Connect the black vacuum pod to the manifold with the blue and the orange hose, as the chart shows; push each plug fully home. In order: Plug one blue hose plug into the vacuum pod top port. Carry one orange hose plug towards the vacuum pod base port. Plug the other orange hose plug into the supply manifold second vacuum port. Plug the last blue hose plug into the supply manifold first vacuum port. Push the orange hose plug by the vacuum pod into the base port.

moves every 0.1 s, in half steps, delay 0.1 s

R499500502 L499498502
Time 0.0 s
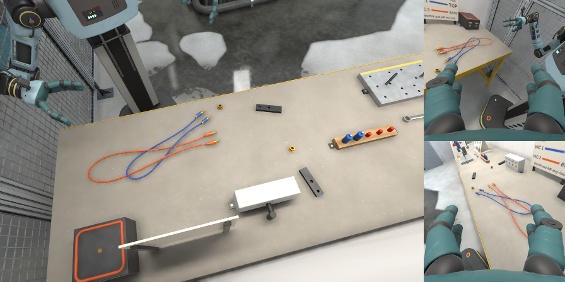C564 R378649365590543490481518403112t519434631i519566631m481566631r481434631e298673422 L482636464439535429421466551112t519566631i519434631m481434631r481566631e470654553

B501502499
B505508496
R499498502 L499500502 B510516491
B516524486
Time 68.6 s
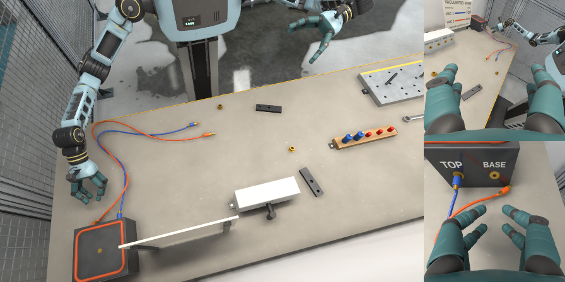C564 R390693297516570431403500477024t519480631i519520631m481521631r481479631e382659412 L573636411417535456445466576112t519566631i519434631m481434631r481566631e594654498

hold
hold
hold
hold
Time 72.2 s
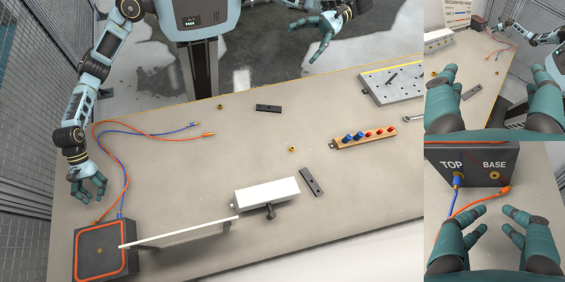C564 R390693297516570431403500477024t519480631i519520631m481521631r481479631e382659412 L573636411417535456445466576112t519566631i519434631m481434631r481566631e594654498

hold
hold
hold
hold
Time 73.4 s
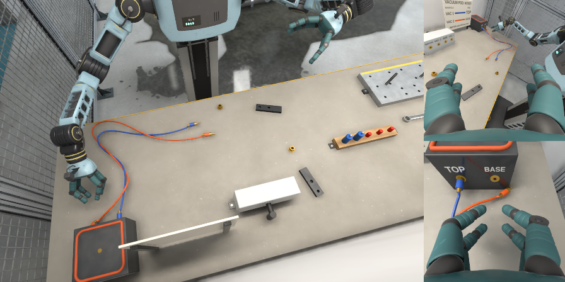C564 R390689298516571431403500477024t519480631i519520631m481521631r481479631e381658412 L573636411417535456445466576112t519566631i519434631m481434631r481566631e594654498

R556408557498464499500
R572428573498446499500
R586454585500432500500e475492534
R592472590501424498500e484498530
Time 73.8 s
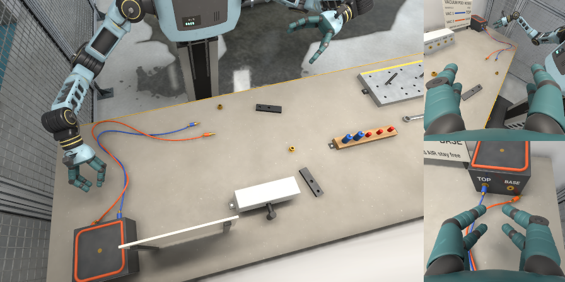C564 R398676306528570434408500460024t519480631i519520631m481521631r481480631e377655415 L573636411417535456445466576112t519566631i519434631m481434631r481566631e594654498

R597482595501420498500e492504523
R599484596501420498500
R599486596501420498500
R599486596501420498500
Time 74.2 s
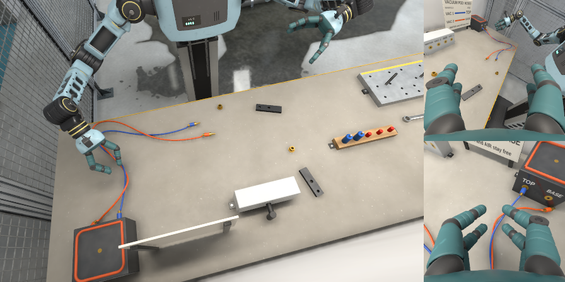C564 R413672320551570450431500428024t519480631i519520631m481521631r481480631e375655420 L573636411417535456445466576112t519566631i519434631m481434631r481566631e594654498

R599488596501420498500
R599486596501420498500
R600486594501420498500
R600486594501420498500e520506470
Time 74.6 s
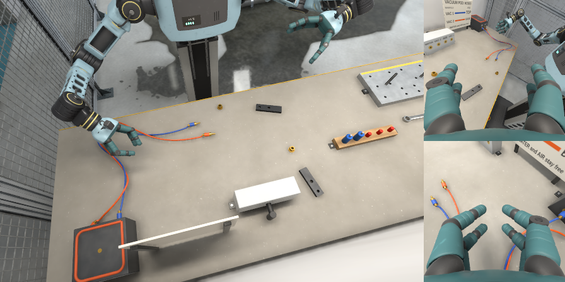C564 R428671334566570475465500406024t519480631i519520631m481521631r481480631e374654420 L573636411417535456445466576112t519566631i519434631m481434631r481566631e594654498

R595486589501426498500
R589488584501436498500
R579488576501454498500
R568490568
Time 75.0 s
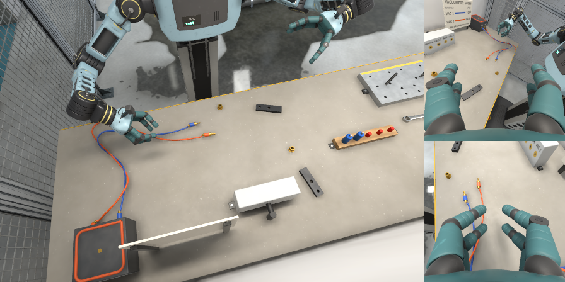C564 R443669348571570500501500400024t519480631i519520631m481521631r481480631e377655416 L573636411417535456445466576112t519566631i519434631m481434631r481566631e594654498

R546494550
R527496530
hold
hold
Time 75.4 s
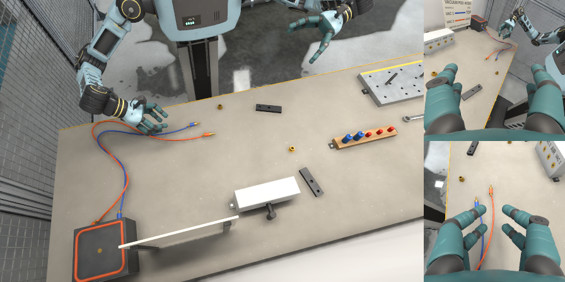C564 R450668355571570506509500400024t519480631i519520631m481521631r481480631e378656416 L573636411417535456445466576112t519566631i519434631m481434631r481566631e594654498

hold
hold
hold
hold
